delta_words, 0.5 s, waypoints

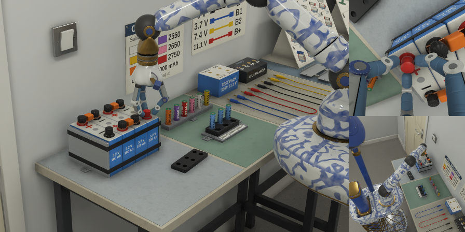R -66 715 1559, -1 100 1, -98 -1 17, 27, tips 0 -21 145, 20 11 145, -18 10 146. Base. Camera 853, 1 43 91, 100 -2 0

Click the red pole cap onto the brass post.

R right 5 up 72 near 1 tipaway 3 tipleft 21 open 43t500478502i518511502m481511502 B500500500
